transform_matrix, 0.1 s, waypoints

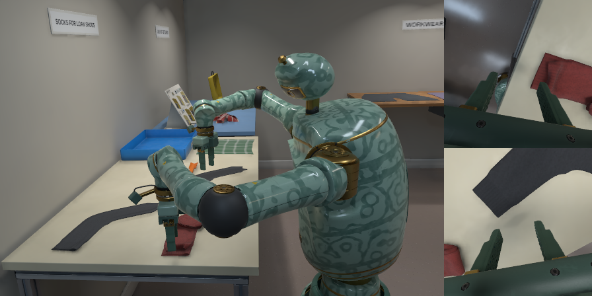R 489 -301 112, -1 1 -100, -43 -90 0, 49. L 515 208 75, 0 -1 -100, 14 -99 1, 60. Base. Camera 287 1064 566, 10 -96 -27, -100 -9 -4
right matrix: 0.901 -0.434 -0.010 0.489 -0.434 -0.901 0.005 -0.301 -0.011 0.000 -1.000 0.112; gripper: 0.049
left matrix: 0.991 0.137 -0.002 0.515 0.137 -0.990 -0.009 0.208 -0.003 0.009 -1.000 0.075; gripper: 0.060
base: 0.000 0.000 0.000

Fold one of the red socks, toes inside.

right matrix: 0.901 -0.434 -0.011 0.490 -0.434 -0.901 0.005 -0.301 -0.012 0.000 -1.000 0.111
left matrix: 0.991 0.136 -0.003 0.518 0.136 -0.991 0.004 0.173 -0.002 -0.005 -1.000 0.048
